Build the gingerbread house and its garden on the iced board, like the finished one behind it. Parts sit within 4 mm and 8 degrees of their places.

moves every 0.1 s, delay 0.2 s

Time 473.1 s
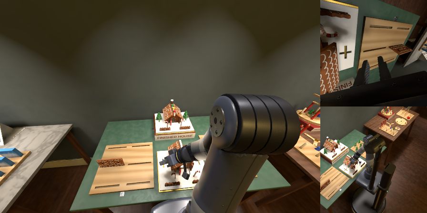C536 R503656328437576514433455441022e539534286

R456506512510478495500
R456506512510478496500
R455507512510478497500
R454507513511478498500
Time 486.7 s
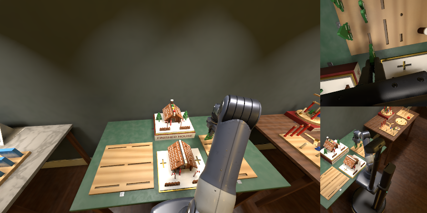C536 R592656380501600501521501402007e562553316

R452472478500476499500
R450476477500475499500
R449480477501475500500
R447484477501474500500
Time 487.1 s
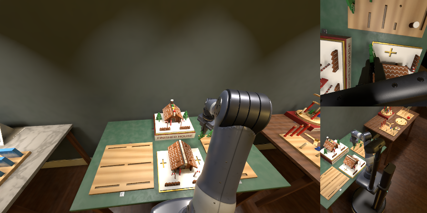C536 R573642371503600502552500415007e550541301

R446489476500474500500
R445495476500474500500
R445500476501473500500
R446507477501474500500
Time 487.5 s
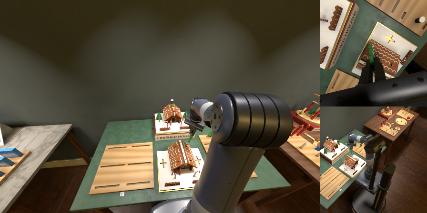C536 R550635361503600504581500441007e541535287

R446513477501474500500
R449524479501476500500
R456534482501479501500
R466544486501483501500
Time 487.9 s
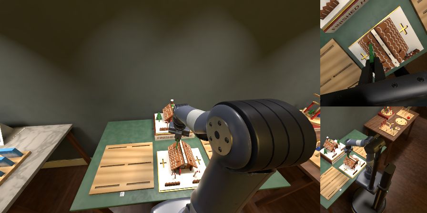C536 R526638350502600507598500478007e536533278

R476552490501488501500
R485554494500493501500
R492548497500496501500
R496537498
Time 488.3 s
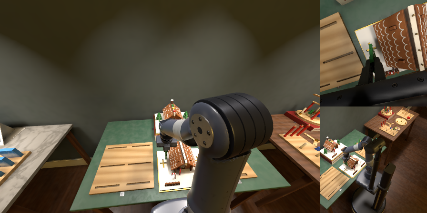C536 R511656344500600509600500504007e530535287

R499525499
R501512499
hold
R501500499
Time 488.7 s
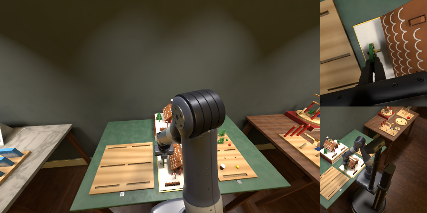C536 R508673343499600509600500508007e524541301

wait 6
R501500500
hold
hold
R501499500
hold
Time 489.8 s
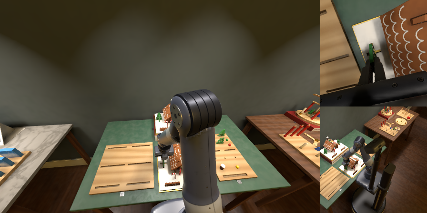C536 R508674343499600509600500508007e523541302

R501500500
R501505499
R501508499499499500500
R500506498
R500503497
R501503499497500500500
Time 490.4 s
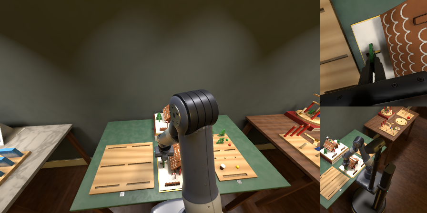C536 R508676343499600508600500508007e523543303

R501505502494500499500
R500506503494501499500
R500506502496500500500
hold
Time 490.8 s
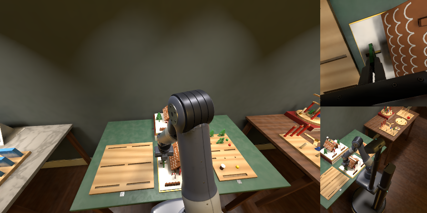C536 R508678343500600502600500508007e522544306

hold
hold
R501500500500500500513
R501498500
R501488499
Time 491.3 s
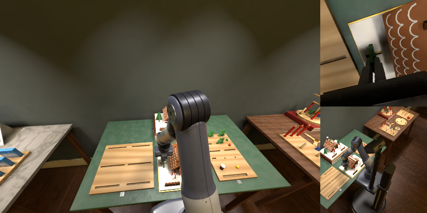C536 R508679344500600500600500508007e521546309

R501476500
R504462501500501500500
R509453504500504500500
R521453511500509500500
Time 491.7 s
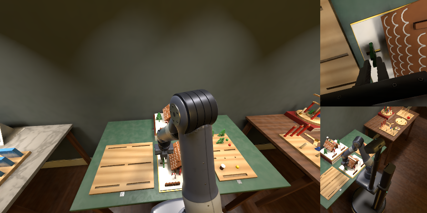C536 R509672344500600500600500508020e523543305

R534458519500514500500
R544470525500519500500
R551482528500522500500
R554492530500523499500
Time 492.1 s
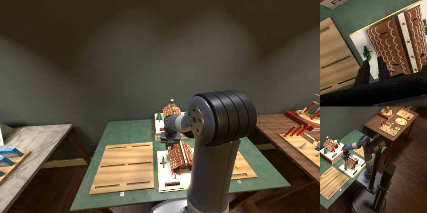C536 R519653350499600500600501492020e531536292

R555497530500524499500
R556499531500524499500
R555501530500524500500
R556503530500524500500
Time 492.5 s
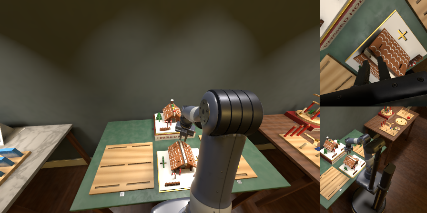C536 R543649363499600500590501457020e539538297

R555505530500523499500
R554507530500523499500
R554509530501524499500
R554511530501524499500
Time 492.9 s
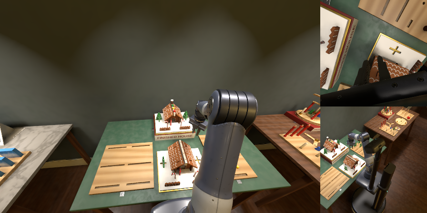C536 R567650377499600499569500428020e549544308

R553512529500523499500
R553514529500523499500
R552516529501522499500
R547518526501520499500
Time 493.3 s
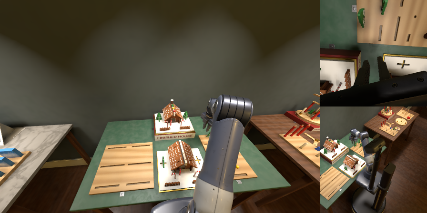C536 R590654390499600500539500408020e561556320

R540520522500518500500
R525520514500512500500
R512518507501506499500
R504510502
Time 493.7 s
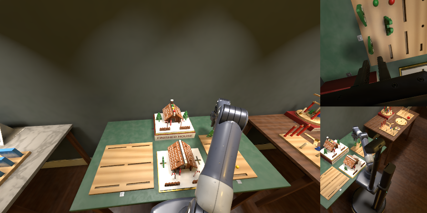C536 R610662401499600499511500401020e573573331

hold
hold
hold
hold
hold
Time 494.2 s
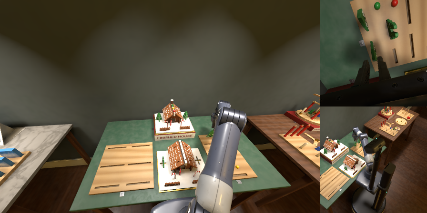C536 R612666403500600500508500400020e575578333

R498499499
hold
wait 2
R499507499
R499514498
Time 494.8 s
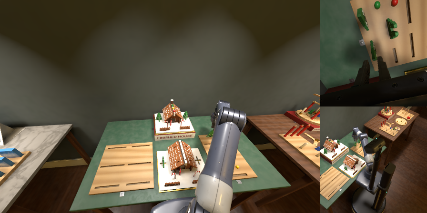C536 R611666403500600500508500400020e575578333

R499516498
R499513498
R500507499
R500502500500500500486
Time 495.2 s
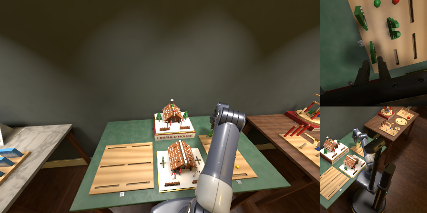C536 R611671402500600500508500400020e575580334

hold
hold
hold
R500497498
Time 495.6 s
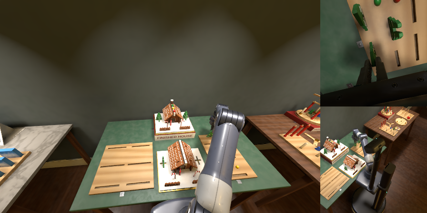C536 R611674403500600500508500400008e576581335

R500489498
R498479498
R491467495
R482459490
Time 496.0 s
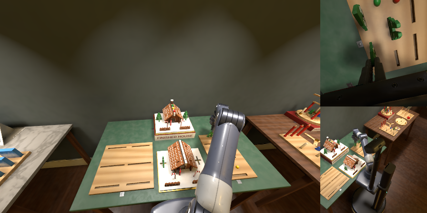C536 R611672402500600500508500400007e575580334

R471458483500500499500
R463460478
R457463476500500499500
R455467475500500499500
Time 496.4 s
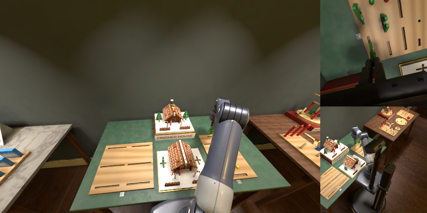C536 R604656398501600500508500400007e569567328

R453469473500500498500
R453471473
R451474473500500499500
R450477472
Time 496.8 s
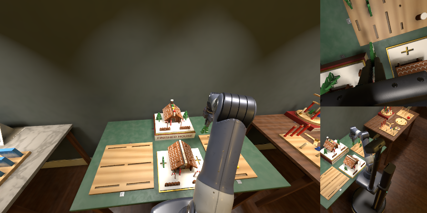C536 R584641387503600501508501400007e557550314

R450480472499500499500
R449482471499500499500
R448486471500500499500
R447490470500500499500
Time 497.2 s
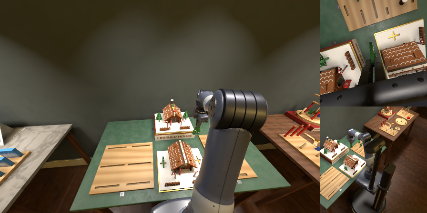C536 R562631375505600501508501400007e545539299

R446494470500500499500
R446497471500500499500
R447502471500500499500
R447508471499500499500
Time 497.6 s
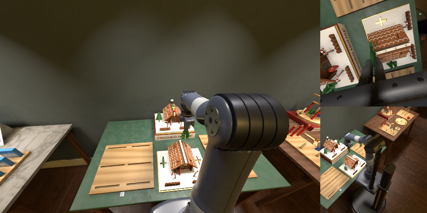C536 R539627362508600501508501400007e537534285

R450517472499500499500
R455527476500500499500
R466537482
R478542489
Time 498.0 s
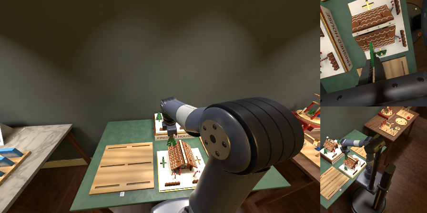C536 R517631349510599501508500400007e533533278

R489536495
R497524498
R500512499
hold
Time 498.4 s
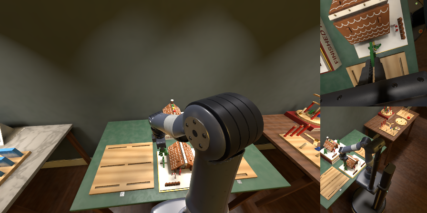C536 R506647343511599501508500400007e528535285

R500500500500500500500
hold
hold
hold
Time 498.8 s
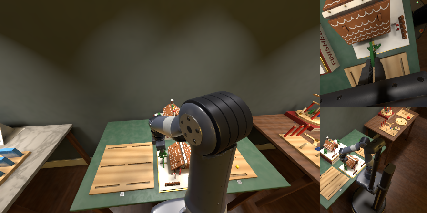C536 R506650343511599501508500400007e526536287

hold
hold
hold
R502500500
R503500500
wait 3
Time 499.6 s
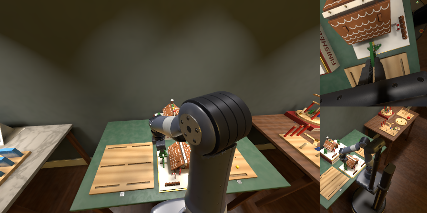C536 R506650343511599501508500400007e527536287

R500504500
R500509499
R500512499
R501514499
R501518500
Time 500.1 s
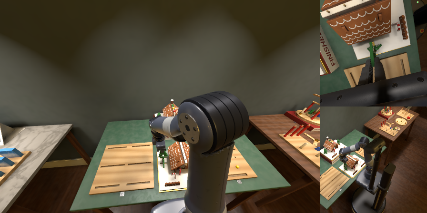C536 R506652343511599501508500400007e526536289

R501520500
R501518500
R501515499
R501516499
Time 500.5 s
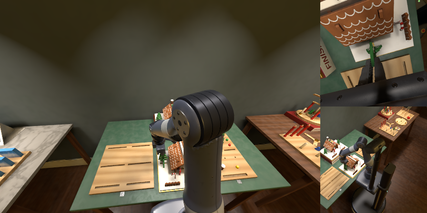C536 R506660344511599501508500400007e523538294

R502516499
R502513500
R501509500
R499506500
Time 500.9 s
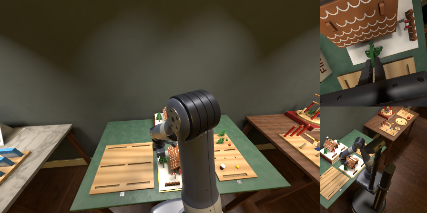C536 R506667343511599501508500400007e521541299

R499503499500500501500
R502502500500500505500
R506503500500500508500
R507505500500500508500
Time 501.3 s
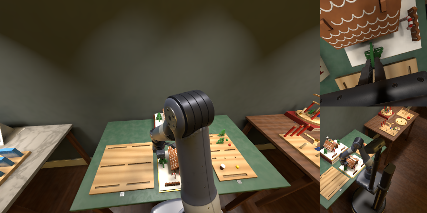C536 R506671343511599501508500400007e520542302

R506505500500500506500
R503503500
hold
hold
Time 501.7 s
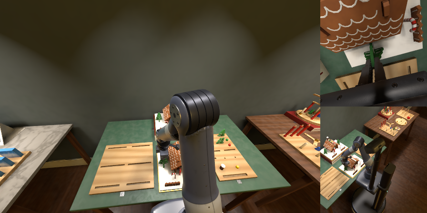C536 R508673344500600501508501400007e523542303

R501500500
R501500500500500500512
hold
R501498500
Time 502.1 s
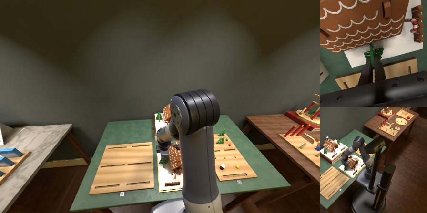C536 R508673344500600501508501400007e523542303

R500488499
R502475500
R510462503
R520456506
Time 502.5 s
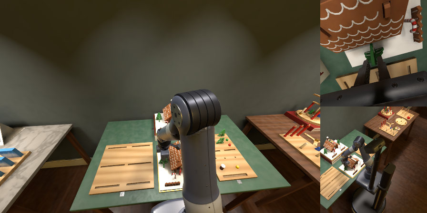C536 R508671344500600501508501400019e524541302

R536462512
R550474517
R557485520
R559492521
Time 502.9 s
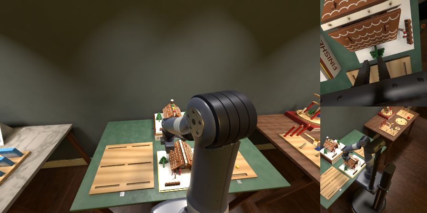C536 R517654347499600501508501400019e532536290

R561497521
R561500521
R561502521
R561503521
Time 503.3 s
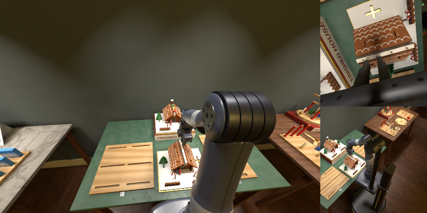C536 R542649356499600501508501400019e540536292

R560505520
R560507520
R560509521
R560510521
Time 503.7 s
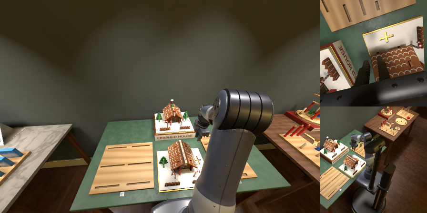C536 R568650366499600501508501400019e550541301

R560512521
R559514521
R558516520500500499500
R557519519
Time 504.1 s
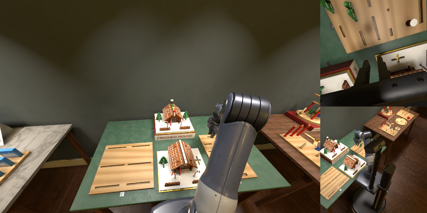C536 R595654375499600501508501400019e563550312

R550525517
R541529514
R525527509
R510522504
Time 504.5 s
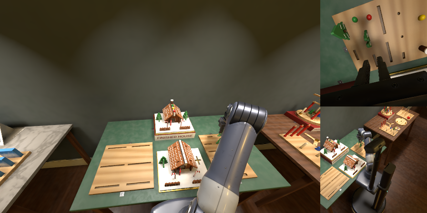C536 R619662384499600500508500400019e577565322

R502512501
R500504499
R499500499
hold
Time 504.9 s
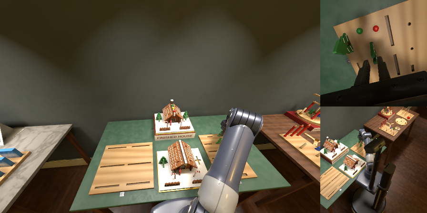C536 R626671386500600500508500400019e583574326

hold
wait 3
R498499499
hold
hold
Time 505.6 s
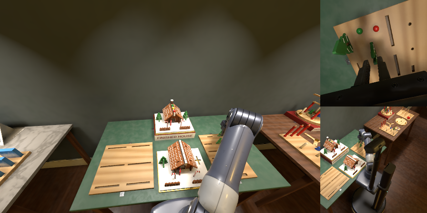C536 R626671387500600501508501400019e583574326

hold
R499508499
R499517499
R499520499
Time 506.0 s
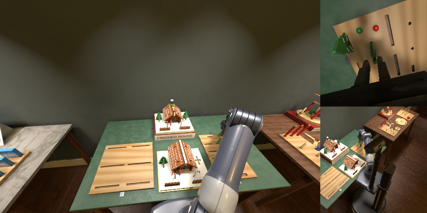C536 R625672387500600501508501400019e583574326

R500516499500500500487
R499509499
hold
hold
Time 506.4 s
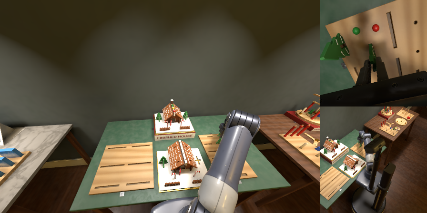C536 R625680386500600500508500400010e584578327

R500498499
R500489499
R498479497500498500500
R488472491500490499500
R477472484500482499500
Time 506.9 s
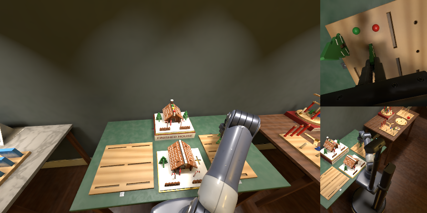C536 R625678386500600500508500400007e584577327

R469479479500476499500
R465488476500472499500
R464494474501470499500
R463498474501470499500
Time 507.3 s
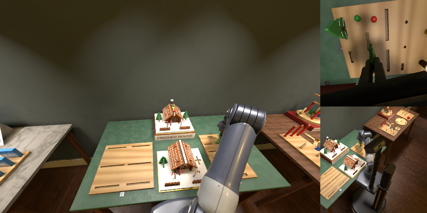C536 R616668380501600501532500405007e577564321

R463499475501470499500
R463500475501470499500
R464500475501471499500
R463500476501471499500
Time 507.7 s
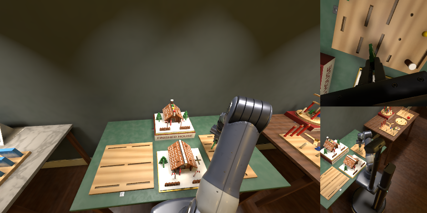C536 R600667369503600503571501430007e567553313

R462501475501470500500
R463503475501470500500
R466505477501472500500
R469508479501475500500
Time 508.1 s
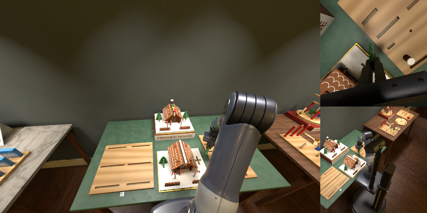C536 R584667358502600506595500468007e559545306

R478512485501482501500
R488514492500490501500
R495509497500496500500
hold
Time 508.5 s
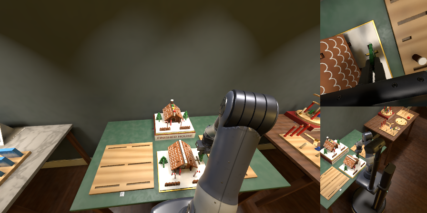C536 R571671350500600509600500504007e555542303

R500500499
hold
hold
hold
hold
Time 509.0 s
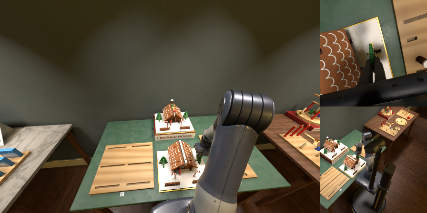C536 R570674349499600509600500508007e555543304

hold
hold
R501500500
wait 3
R500504499
R500508498
R500507497
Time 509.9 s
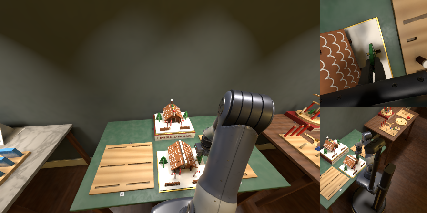C536 R570674349499600509600500508007e555543305

R500504497499500500500
R500503500497499500500
R500504502494499500500
R500506502494500500500
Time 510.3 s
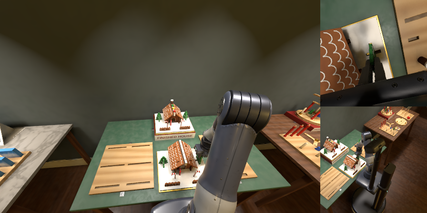C536 R570677348499600508600500508007e556545307

R500506502496501499500
R500503501498500499500
hold
hold
